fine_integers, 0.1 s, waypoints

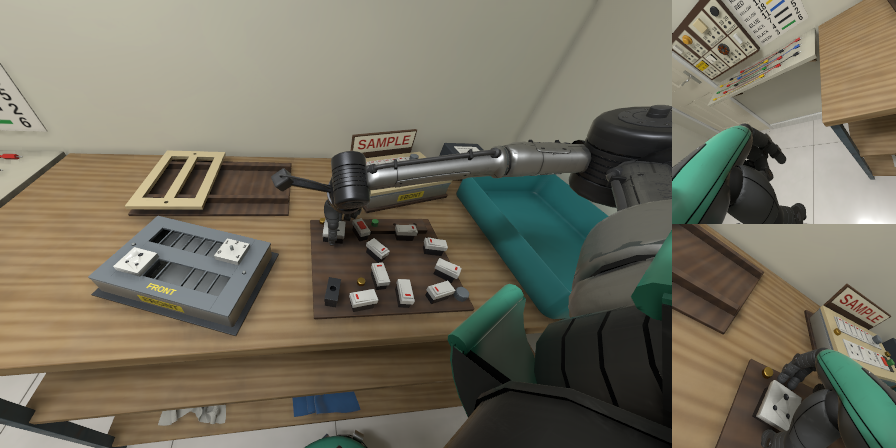R 453 -310 36, 1 1 -100, 77 -64 0, 56, tips 15 11 124, 24 82 125, 6 83 125, -10 41 66, -22 39 59. L 422 520 195, 0 0 -100, -100 0 0, 33, tips 15 -13 124, 15 -80 126, 6 -43 74, -10 -40 66, -21 -39 60. Base. Head -35 37. Camera 132 -50 435, 56 -46 -68, -57 -82 8
45309,-30971,3649,-28391,-13311,-161,5646,1495,1105,12420,2396,8229,12537,609,8273,12507,-972,4052,6628,-2159,3944,5925,42224,52033,19473,-22189,22233,-65,3348,1534,-1341,12421,1496,-8033,12553,603,-4344,7409,-967,-4035,6606,-2129,-3907,5956,0,0,0,-6170,6407

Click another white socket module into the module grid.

45307,-30972,3651,-28451,-13175,-165,4477,1495,1905,12420,2396,7379,12537,609,7473,12507,-975,4051,6676,-2055,3910,5929,42306,51971,19465,-22190,22233,-65,3394,1534,-1293,12418,1489,-8113,12524,597,-4359,7461,-969,-4038,6672,-2107,-3904,6011,-13,-48,3,-6170,6407
